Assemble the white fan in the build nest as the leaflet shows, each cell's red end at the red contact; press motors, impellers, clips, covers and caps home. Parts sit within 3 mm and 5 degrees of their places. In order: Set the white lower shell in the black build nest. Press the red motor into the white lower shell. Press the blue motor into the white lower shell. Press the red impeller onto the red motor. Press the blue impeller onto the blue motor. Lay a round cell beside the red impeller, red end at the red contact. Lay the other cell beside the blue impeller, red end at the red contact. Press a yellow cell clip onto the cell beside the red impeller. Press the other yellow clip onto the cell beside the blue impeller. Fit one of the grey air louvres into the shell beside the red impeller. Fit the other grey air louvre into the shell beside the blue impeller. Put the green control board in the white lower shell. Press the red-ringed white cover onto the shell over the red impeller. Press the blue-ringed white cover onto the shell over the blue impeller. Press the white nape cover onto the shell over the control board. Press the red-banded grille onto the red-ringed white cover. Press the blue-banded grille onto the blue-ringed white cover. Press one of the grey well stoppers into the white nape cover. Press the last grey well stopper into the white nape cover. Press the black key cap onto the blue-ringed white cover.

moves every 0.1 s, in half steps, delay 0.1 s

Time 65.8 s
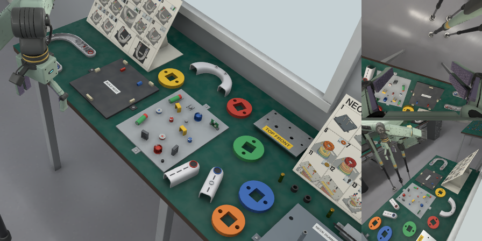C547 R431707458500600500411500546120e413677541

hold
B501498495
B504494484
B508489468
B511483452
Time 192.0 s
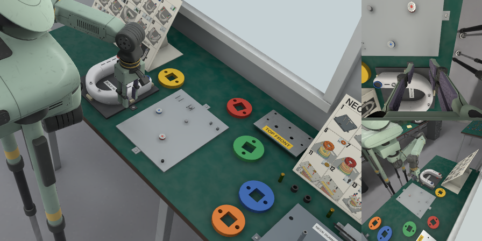C547 R487749508499600501427500432036e400689540

R605510424498500499497e671514546
R602524427e669530533
R590542435e646528515
R561558456
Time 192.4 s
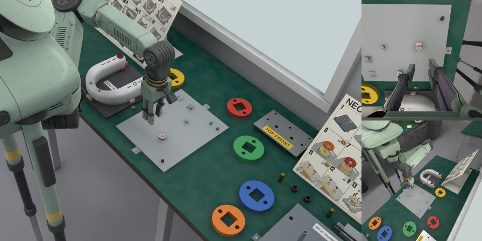C547 R508752493499600500427499432033e435692550

R532562476
R511542493
R503520499
R500506500
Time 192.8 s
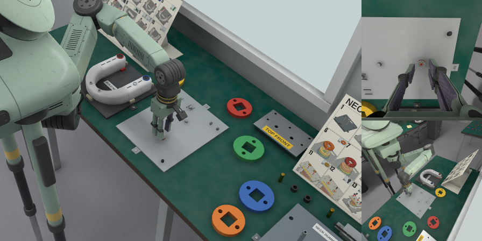C547 R514762488499600500427500432033e450695550

hold
hold
hold
R502512501
R502522501
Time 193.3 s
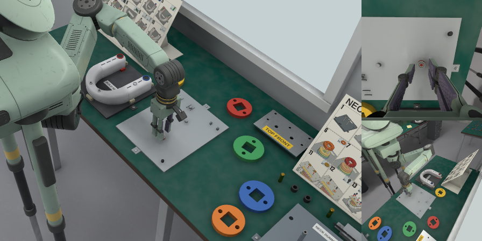C547 R514762488500600500427500432033e449696551

R502524501500498500500
R502516501500498500479
R500508500500500500500
R500502500501502498500
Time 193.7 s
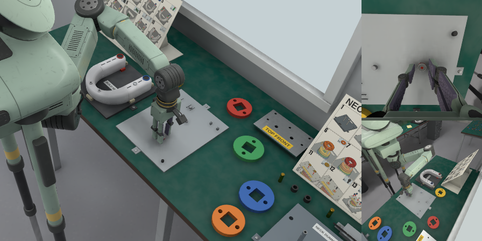C547 R514767488499600500428500431031e450697551

hold
R500500500500502500500
hold
hold
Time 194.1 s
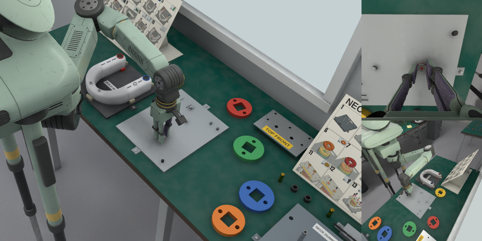C547 R514767488500600500427500432020e450698551

R499474502
R497448508
R484426531
R470420559
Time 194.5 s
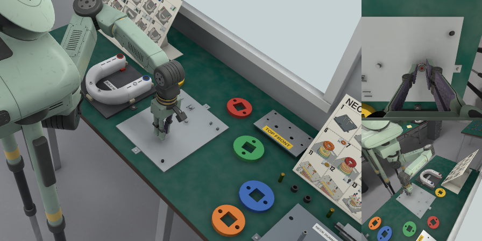C547 R514762489500600500427500432020e449696551

R457438588
R447462608
R442484617
R441496619
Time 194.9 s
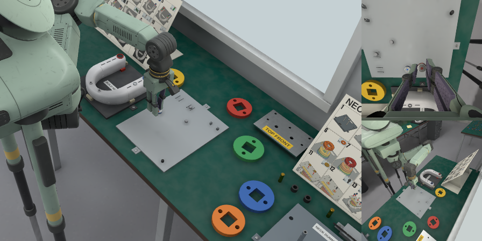C547 R506749505500600500427500432020e428696551

R441502621
R441502621e402506470
R441502621e414496466
R441500619e428508471
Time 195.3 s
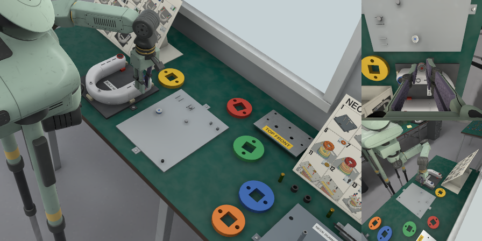C547 R495748527500600499427500432020e406702547

R441502621e439496469
R441502621e452484469
R441502619e463496478
R443506613e476512489
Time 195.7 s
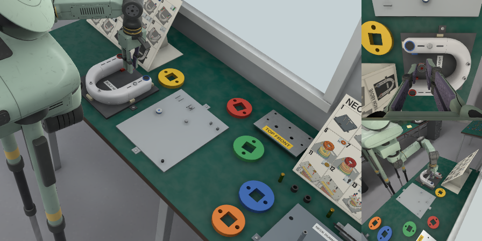C547 R482748555500600499427500432020e393701541

R451512599e485514494
R462514575
R479512546
R493508519
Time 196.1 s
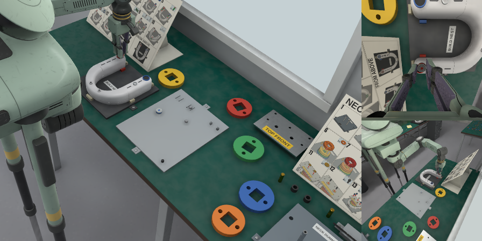C547 R471750575500600499427500432020e390704540

hold
R500502500
hold
hold
R500506500
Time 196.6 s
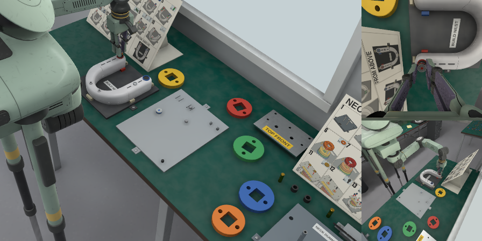C547 R470751577500600500427500432020e389704540

R498514499
R498520499
R500522500
R500524500
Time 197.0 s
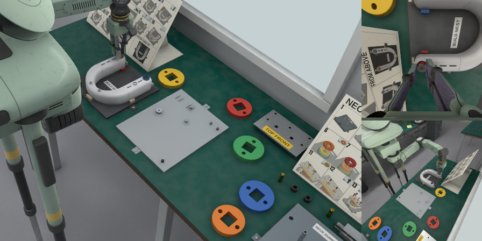C547 R470754577500600500427500432020e389706540

R500530500
R500532500
hold
R499520502
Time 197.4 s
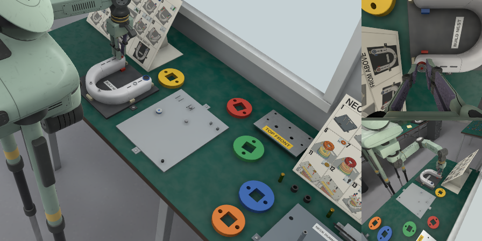C547 R470754577500600501427501432020e389706540

R499510502
R499502502
R500496500
hold
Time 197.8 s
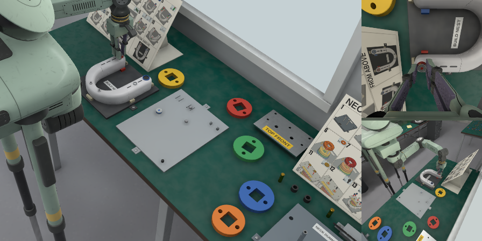C547 R470754577500600500427500432020e389706540

hold
R499496502
hold
hold
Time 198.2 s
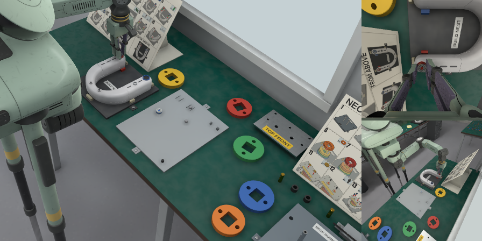C547 R470754577500600500427500432020e389706540

R500500500
R500502500500500500510
hold
hold
hold
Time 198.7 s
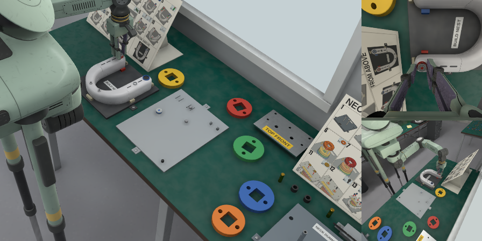C547 R470754577500600500427500432028e389706540

hold
hold
R507486488
R519472471
R541472441
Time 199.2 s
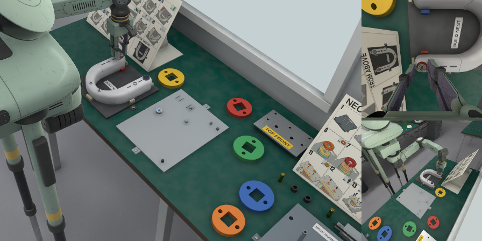C547 R470754577500600500427500432030e389705540

R558486417500500500503
R569494400500500500503
R573498395
R571500394
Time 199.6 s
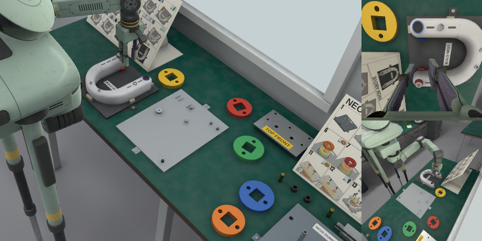C547 R482749560500600501427501432033e394701542

R574500393
R573502395
R573506395
R566520401
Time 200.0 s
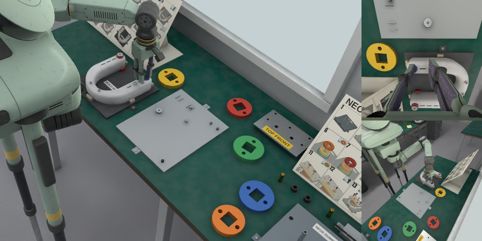C547 R497749538500600501427501432033e408696546

R561538410
R544554439
R524558468
R509542488496500499500
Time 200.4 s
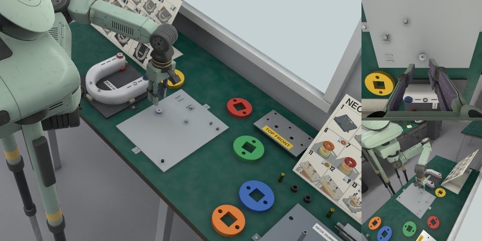C547 R509756520499600501427500432033e425694550

R501520496
R500506500
hold
hold
